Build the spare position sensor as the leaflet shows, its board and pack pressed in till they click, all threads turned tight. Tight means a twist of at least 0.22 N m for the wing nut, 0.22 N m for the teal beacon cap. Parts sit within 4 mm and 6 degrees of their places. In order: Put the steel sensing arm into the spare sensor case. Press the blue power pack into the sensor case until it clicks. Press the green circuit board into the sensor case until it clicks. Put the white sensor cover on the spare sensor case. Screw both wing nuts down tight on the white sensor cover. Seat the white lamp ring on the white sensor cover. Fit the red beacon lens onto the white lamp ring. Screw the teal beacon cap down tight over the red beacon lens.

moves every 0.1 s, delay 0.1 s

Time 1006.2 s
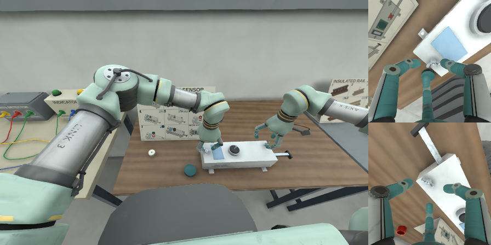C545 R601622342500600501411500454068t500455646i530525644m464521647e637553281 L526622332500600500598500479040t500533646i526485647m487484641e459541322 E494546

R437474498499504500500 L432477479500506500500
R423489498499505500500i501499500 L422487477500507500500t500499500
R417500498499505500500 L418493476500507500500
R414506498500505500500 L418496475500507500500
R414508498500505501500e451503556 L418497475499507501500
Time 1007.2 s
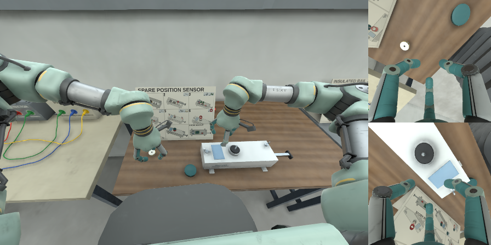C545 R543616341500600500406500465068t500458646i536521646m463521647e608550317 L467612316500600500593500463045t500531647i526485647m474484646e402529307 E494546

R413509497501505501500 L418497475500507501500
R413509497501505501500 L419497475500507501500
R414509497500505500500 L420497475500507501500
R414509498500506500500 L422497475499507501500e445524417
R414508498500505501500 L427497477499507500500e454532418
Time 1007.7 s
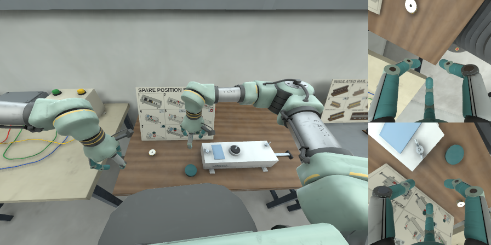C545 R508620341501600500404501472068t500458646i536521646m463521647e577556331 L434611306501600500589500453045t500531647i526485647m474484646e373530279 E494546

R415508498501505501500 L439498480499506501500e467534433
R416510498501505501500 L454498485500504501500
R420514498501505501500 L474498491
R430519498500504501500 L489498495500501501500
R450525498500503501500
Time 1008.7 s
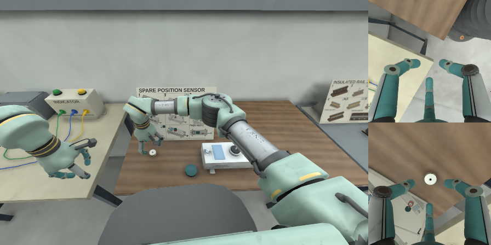C545 R460633341500600500402500482068t500458646i536521646m463521647e529566329 L410611299500600500585500447045t500531647i526485647m474484646e360542251 E494546

hold
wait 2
R502499499
R504499499 L502498499
L503498499
hold
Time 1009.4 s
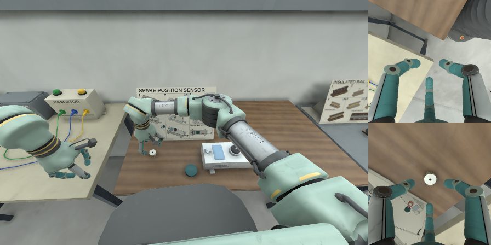C545 R460633341500600500402500482068t500458646i536521646m463521647e529566329 L410612299500600500585500447045t500531647i526485647m474484646e360542252 E494546

hold
hold
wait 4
R502506497t500508500i493496500m508496500
R502514495t500502500i498499500m503499499
R503525493t500506499i492495498m509495498
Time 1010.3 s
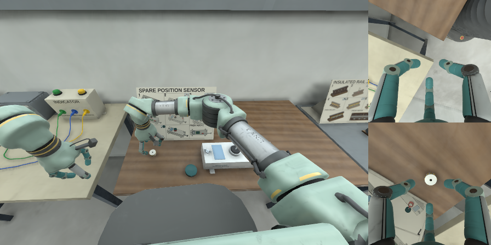C545 R460634341500600500402500482065t500460646i535520647m465520647e529567329 L411611299500600500585500447045t500531647i526485647m474484646e360542252 E494546

R503531494501499500500t500505500i496498500m505497500
R503530495t500504500
R502525497t500504501i497499501
R501515497t500503499i496497499m505497499
Rt500509497i489493496m511493496
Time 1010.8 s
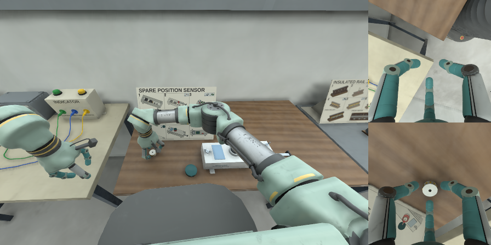C545 R461645339500600500402500481050t500467646i529517646m472516647e529574328 L411611299500600500585500447045t500531647i526485647m474484646e360542252 E494546

Rt500502499i498498499m503498499
Rt500498501i503502501m496502501
hold
hold
Rt500507501i494497501m503499501
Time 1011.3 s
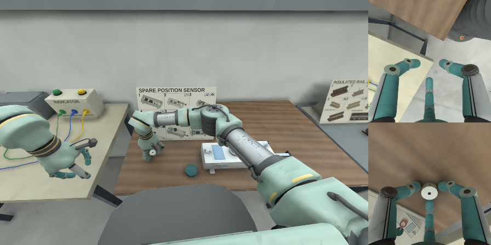C545 R461647339500600501402500481044t500469646i526515646m475514646e529575328 L411611299500600500585500447045t500531647i526485647m474484646e360542252 E494546

Rt500510501i491495501m508496501
Rt500503499i496498499m505497499
Rt500503500i498499500m502499500
Rt500504499i496498499m504498499
Rt500509497i490494496m510494496
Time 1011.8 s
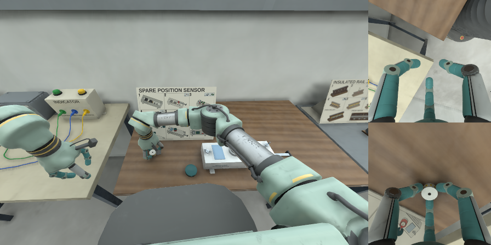C545 R460647339500600501402500481033t500475646i521512646m479512646e529575328 L411611299500600500585500447045t500531647i526485647m474484646e360542252 E494546

Rt500513495i484491493m515491493
Rt500513495i484490492m516491492
hold
Rt500512495
hold
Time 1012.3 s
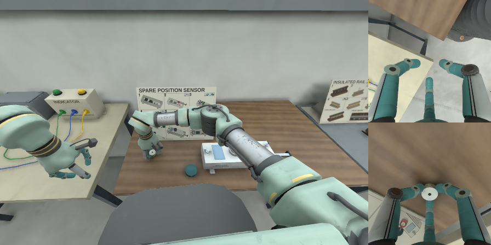C545 R461647339500600501402500481028t500479646i519511646m481511646e529575328 L411611299500600500585500447045t500531647i526485647m474484646e360542252 E494546

hold
R502487499
R505474499
R517459499
R532452497
R552455496
R567463495
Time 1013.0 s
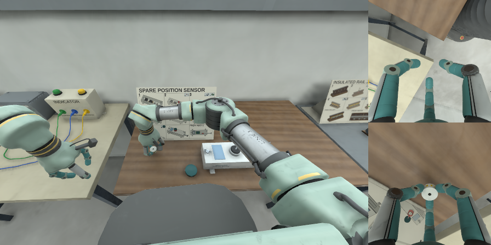C545 R465637339500600501402500481028t500479646i519511646m481511646e535569330 L411612299500600500585500447045t500531647i526485647m474484646e360542252 E494546

R577472495
R582477494499500500500
R583481493
R583481493 L500499499
R583482493
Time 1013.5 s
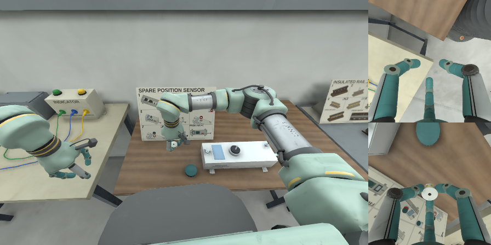C545 R493625337499600501402500481028t500479646i519511646m481511646e564561334 L411611299500600500585500447045t500531647i526485647m474484646e360542252 E494546

R583482493
R583482494
R583482493
R583482493
R583482493
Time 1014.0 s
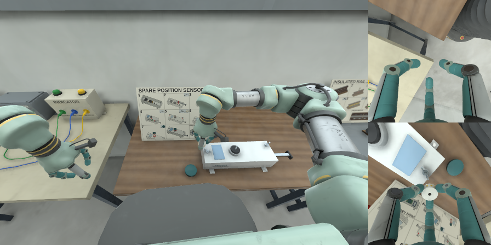C545 R527618335499600500402499481028t500479646i519511646m481511646e597555325 L410612299500600500585500447045t500531647i526485647m474484646e359542251 E494546

R580485494
R574488494
R559496495
R541502496
R523505497
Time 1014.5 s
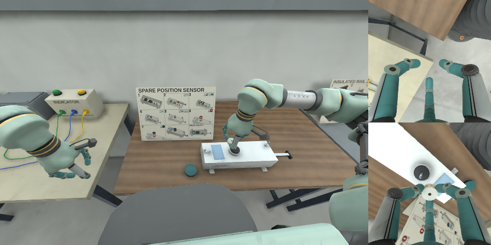C545 R557613333499600500402499481027t500479646i519511646m481511646e622551305 L410611299500600500585500447045t500531647i526485647m474484646e359543252 E494546

hold
hold
hold
hold
hold
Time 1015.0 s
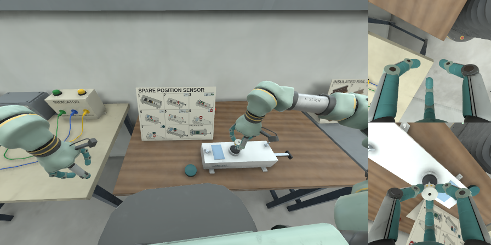C545 R563615332500600500402500481027t500479646i519511646m481511646e626552301 L410612299500600500585500447045t500531647i526485647m474484646e359542252 E494546

hold
hold
hold
R499499500
hold
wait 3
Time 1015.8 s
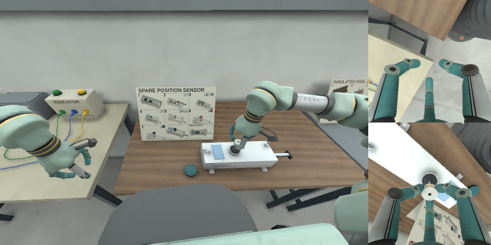C545 R563615333500600500402500481027t500479646i519511646m481511646e626552301 L410611299500600500585500447045t500531647i526485647m474484646e359542252 E494546

hold
Ri486489492m516492492
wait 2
R501500499
R501502498
R502504498
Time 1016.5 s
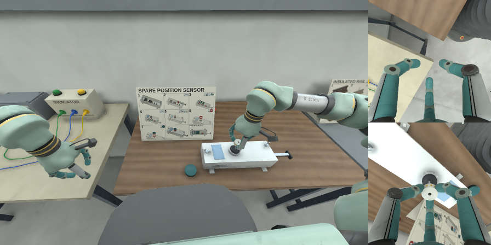C545 R563615333500600500402500481027t500479646i519511646m481511646e626552301 L410611299500600500585500447045t500531647i526485647m474484646e359542252 E494546

R501505498
R501506499
R501506499i485491493m515491493
R501506499
R501506499e499501501
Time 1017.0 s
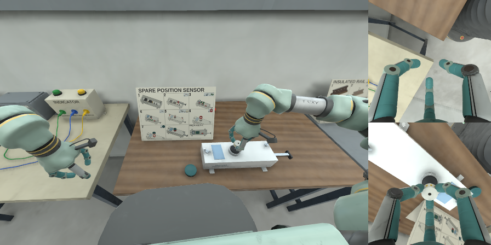C545 R563617333500600500402500481027t500479646i519511646m481511646e626553301 L410611299500600500585500447045t500531647i526485647m474484646e359542252 E494546

R500505499e498500502
R500503499
hold
hold
hold
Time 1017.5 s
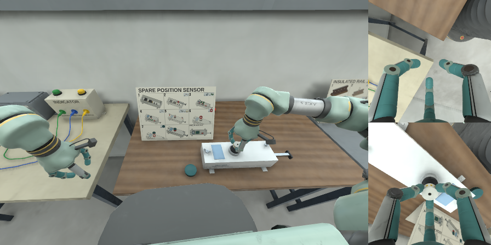C545 R563619333500600500402500481027t500479646i519511646m481511646e626553301 L410611299500600500585500447045t500531647i526485647m474484646e359542252 E494546

R500504498
R500510498
R500514498
R501514499
R501510500
Ri484491492
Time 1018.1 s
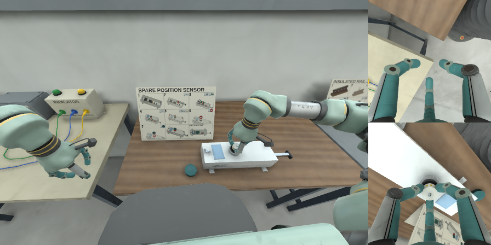C545 R563623332500600500402500481027t500479646i519511646m481511646e626555301 L410611299500600500585500447045t500531647i526485647m474484646e359542252 E494546

hold
hold
R500499499t500509496i488493494m511493495
R500497499t500503499i496497499m504498499
R501489499t500499500i501500500m499500500
R505479498500501500500t500498500i502501500m498501500
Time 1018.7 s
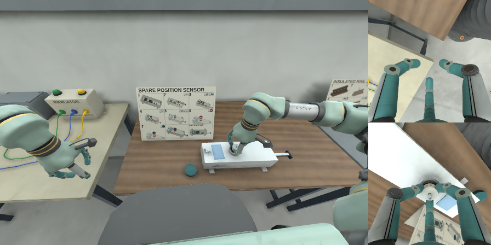C545 R563624333500600500402500481028t500478646i519511646m481511646e626556302 L410611299500600500585500447045t500531647i526485647m474484646e359542252 E494546

R516470497500505500500t500497500i503502500m498502500
R530467495500509500500t500496500i503502500m497502500
R548472493500514500500t500488500i510506499m490505499
R562479491500518500500t500481500i517509500m482510499
R571486491500520500500t500477500i520511500m479512500
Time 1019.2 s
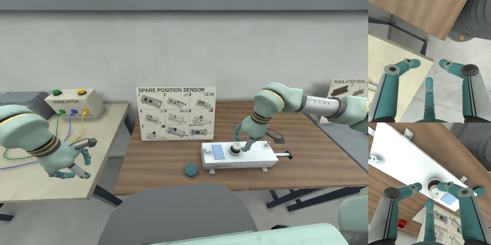C545 R571614331500600500401500489042t500471647i525515646m475515647e631552294 L410611299500600500585500447045t500531647i526485647m474484646e359542251 E494546

R574491490500521500500m486508500
R573493490500521500500
R569494491500520499500
R558495492500517499500t500499500
R544496493500513499500
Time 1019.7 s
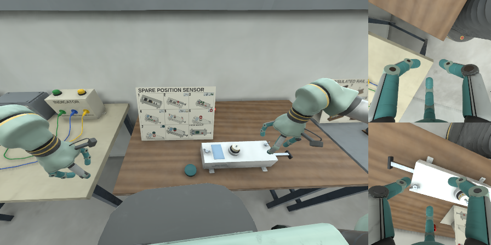C545 R599610328499600500402499517087t500449647i544525647m455526646e642553272 L410611299500600500585500447045t500531647i526485647m474484646e359542252 E494546

R527497495500508499500
hold
hold
hold
R500499499500500500500
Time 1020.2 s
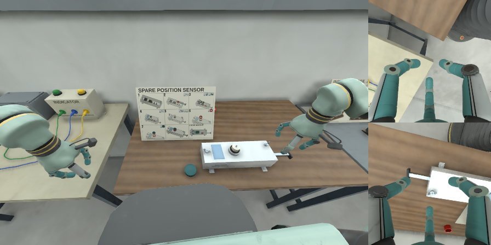C545 R611610327500600500404500529087t500448647i544526646m455526646e644554265 L410611300500600500585500447045t500531647i526485647m474484646e359542252 E494546

hold
B499499502
B497496507
B494492514
B490487522
B486482529
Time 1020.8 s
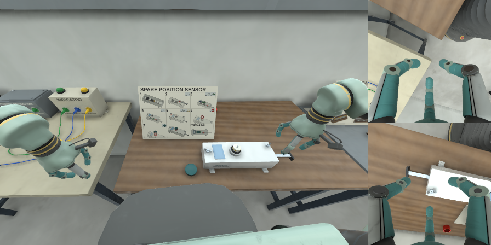C545 R612610327500600500404500529087t500448647i544526646m455526646e645553263 L410611299500600500585500447045t500531647i526485647m474484646e359542253 E494546

B483478536
R502499498 B480474542
B478470549
B475466555
B473462561
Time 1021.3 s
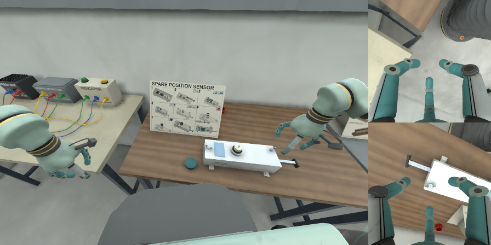C545 R611609327500600500404500529087t500448647i544526646m455526646e644554263 L410611299500600500585500447045t500531647i526485647m474484646e358542256 E494546

B471459566
B469456570
B467454574
B466452577
B466450580
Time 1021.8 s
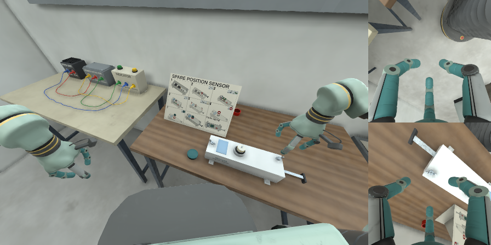C545 R611610327500600500404500529087t500448647i544526646m455526646e643554263 L410611300500600500585500447045t500531647i526485647m474484646e357542258 E494546

B465448583
B464447584
B463447585
B463447585
B464447584
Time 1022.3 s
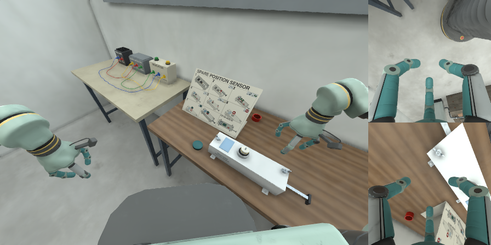C545 R611610327500600500404500529087t500448647i544526646m455526646e643554263 L410611300500600500585500447045t500531647i526485647m474484646e357542259 E494546

B464448583
B465449581
B466451579
B467453575
B468455571
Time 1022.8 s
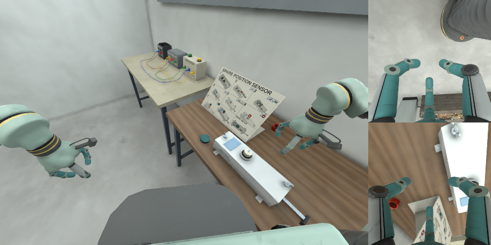C545 R611610327500600500404500529087t500448647i544526646m455526646e643554263 L410611300500600500585500447045t500531647i526485647m474484646e357542259 E494546

B470458567
B473461563
B475465557
B477469551
B480473545
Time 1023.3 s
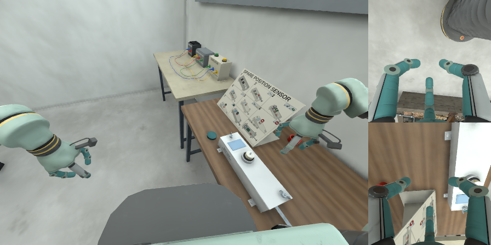C545 R611610327500600500404500529087t500448647i544526646m455526646e643554264 L410611300500600500585500447045t500531647i526485647m474484646e357542257 E494546

B483477538
B485481531
B488485524
B492490517
B496495509
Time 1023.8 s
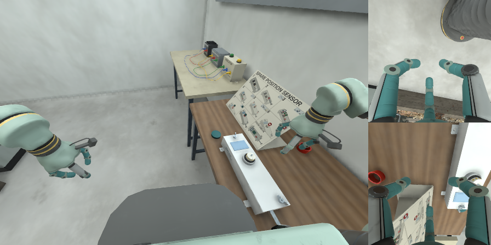C545 R611610327500600500404500529087t500448647i544526646m455526646e643554265 L410611300500600500585500447045t500531647i526485647m474484646e358542254 E494546

hold
hold
hold
hold
hold
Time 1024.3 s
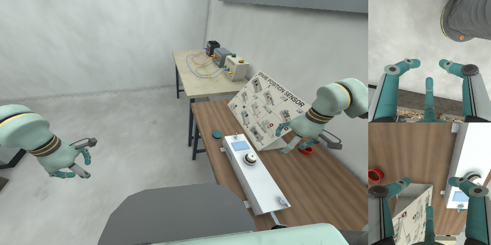C545 R611610327500600500404500529087t500448647i544526646m455526646e645553265 L410611299500600500585500447045t500531647i526485647m474484646e359542252 E494546

hold
hold
hold
hold
E493500
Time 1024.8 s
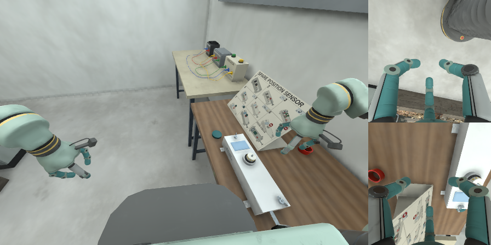C545 R611610327500600500404500529087t500448647i544526646m455526646e644553265 L410611300500600500585500447045t500531647i526485647m474484646e359542252 E494546

E471500
E439500
E407500
E387500
E384500
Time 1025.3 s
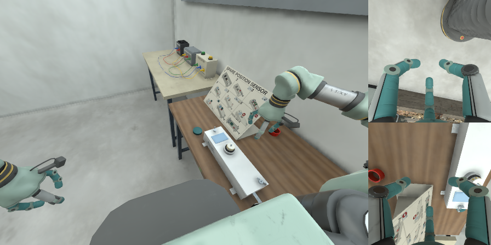C545 R583610352500600500400500503087t500448647i544526646m455526646e631554301 L396611273500600500596500471045t500531647i526485647m474484646e359542214 E479546

E400500
E432500
hold
hold
hold
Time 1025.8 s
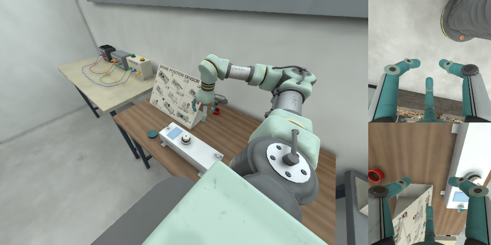C545 R527610375500600500408500461087t500448647i544526646m455526646e592554348 L389611226500600500599500513045t500531647i526485647m474484646e380542157 E455546

hold
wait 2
R512500500
R524503502
R542507506
R555512512
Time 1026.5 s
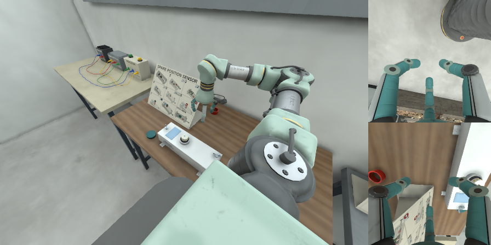C545 R528610376500600500408500461087t500448647i544526646m455526646e593554347 L389611225500600500599500514045t500531647i526485647m474484646e381542156 E454546

R563516522500499500500
R563519533500498500500
R556522545500497500500
R547524554500496500500
R533526563501496500500
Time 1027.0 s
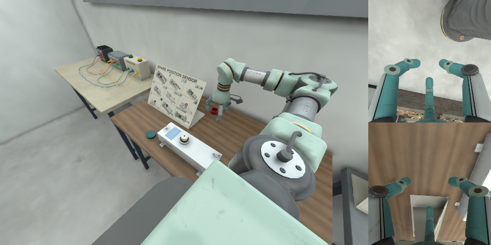C545 R551617386500600499409499459087t500448647i544526646m455526646e603555339 L389611225500600500599500514045t500531647i526485647m474484646e380542156 E454546

R521526568501495499500
R508525569501496499500
R499522567501496499500
R494518557502497500500e443505538
R493513543
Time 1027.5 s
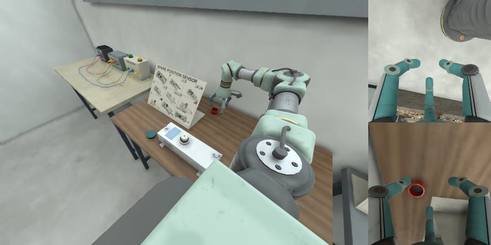C545 R560628412500600499411499454087t500448647i545526646m455526646e589556350 L389611225500600500599500514045t500531647i526485647m474484646e380542156 E454546

R495507526502499500500
R497502512
hold
hold
hold
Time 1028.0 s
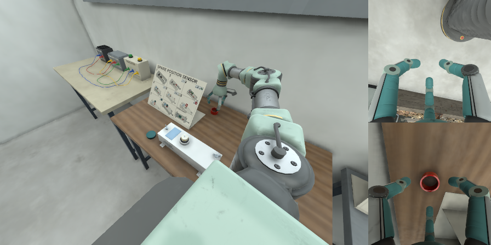C545 R558632424500600500412500452087t500448647i545526646m455526646e577558357 L389612225500600500599500514045t500531647i526485647m474484646e381543155 E454546

hold
hold
hold
R499498499
hold
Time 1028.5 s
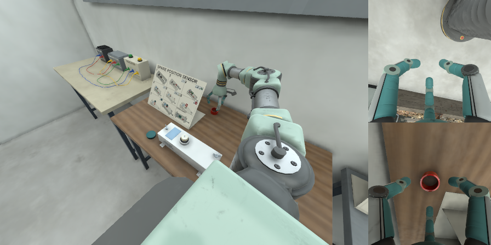C545 R558632424500600500412500452087t500448647i545526646m455526646e577558357 L389612225500600500599500514045t500531647i526485647m474484646e381543156 E454546

hold
hold
R500498498
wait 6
R501498498
hold
hold
hold
hold
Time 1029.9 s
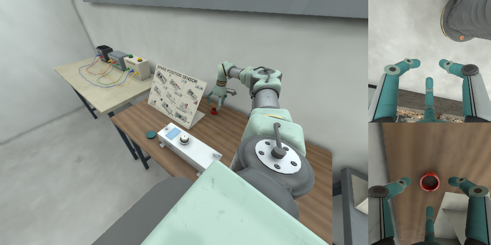C545 R558632424500600500412500452087t500448647i545526646m455526646e577558357 L389612225500600500599500514045t500531647i526485647m474484646e381543156 E454546

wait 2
R500505498t500508500i496498500m507496500
R500514498t500510500m509495500
R499525498t500505500i496498500m504497500
R499531499t500504500i496497500m504497500
R499530499i496497500
R500524499i496498500
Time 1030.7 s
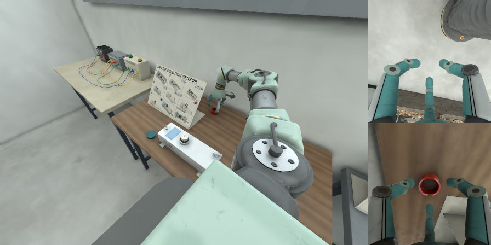C545 R558639424500600500412500452073t500456647i540523646m462522647e575561358 L389612225500600500599500514045t500531647i526485647m474484646e380543156 E454546

R500514498t500504499i495498499m505498499
Rt500501500i498499500m501500500
Rt500499500
hold
hold
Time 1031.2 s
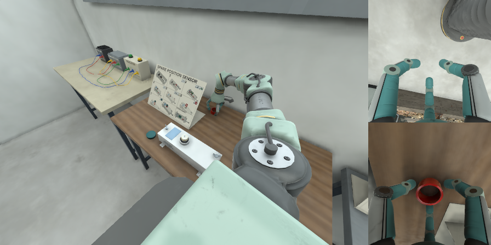C545 R558646424500600500412500452066t500459646i536521646m465521646e573564358 L389612225500600500599500514045t500531647i526485647m474484646e381543156 E454546

hold
Rt500508500i493496500m504497500
Rt500510500i491495500
Rt500505500i496498500m504497500
Rt500503500i496498500m504498500
Rt500502500m504498500
Rt500503499i496498499m504498499
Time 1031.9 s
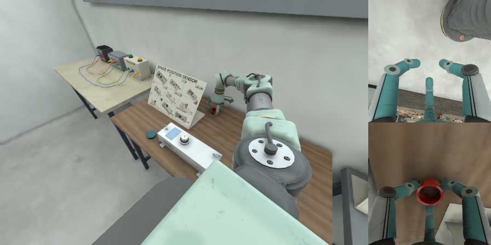C545 R558646424500600500412500452052t500467647i529517647m469518647e573564358 L389612225500600500599500514045t500531647i526485647m474484646e381543156 E454546

Rt500507498i491495497m509495497
Rt500511497i486492495m514492495
hold
Rt500510497
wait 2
R501486497500499500500
R501472493
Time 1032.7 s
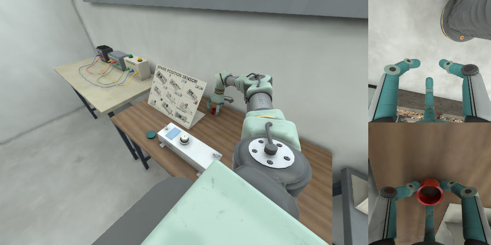C545 R558646424500600500412500452049t500469646i528516646m470517646e573564358 L389612225500600500599500514045t500531647i526485647m474484646e381543156 E454546

R503459480500499500500
R504453465500498500500
R505453448500497500500
R504457436500495500500
R495461428499492500500
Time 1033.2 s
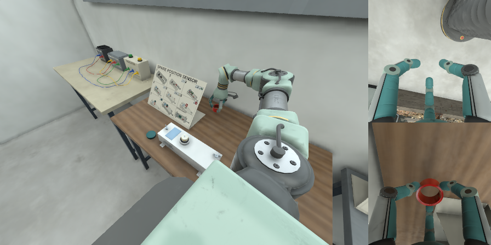C545 R559632415500600500413500450049t500469646i528516646m470517646e587557351 L389612225500600500599500514045t500531647i526485647m474484646e381543155 E454546

R484463426499488500500e539499466
R470464428499484500500e526501475
R459466431499481500500e513501486
R450469434499476500500e501499499
R444473437499471500500e490498510
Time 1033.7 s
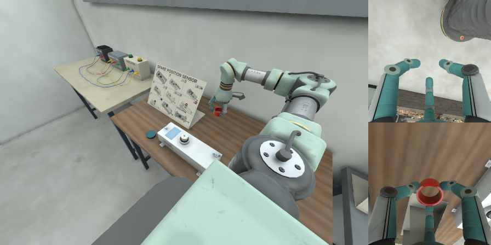C545 R551617387500600500423500436049t500469646i528516646m470517646e602555339 L389611225500600500599500514045t500531647i526485647m474484646e380542156 E454546

R438479440499464500500
R433485444499456500500
R430491447499451500500
R429494448499448500500
R434500452499450500500e441492538
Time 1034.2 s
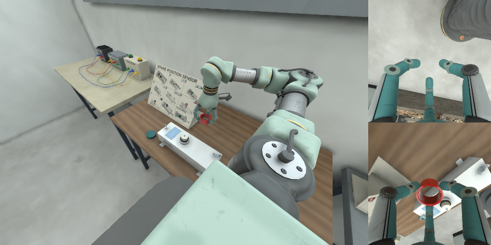C545 R526609364500600500464501407049t500469646i528516646m470517646e594554347 L389611225500600500599500514045t500531647i526485647m474484646e380542156 E454546

R441506457499455501500e441492533
R456515468499466501500e453499525
R473523479499479501500e468506515
R487522489500489501500e483507507
R496515495
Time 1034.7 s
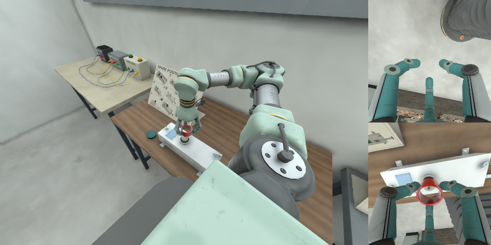C545 R505613349501600500520500402049t500469646i528516646m470517646e574553359 L389612225500600500599500514045t500531647i526485647m474484646e381542156 E454546

hold
hold
hold
hold
hold
hold
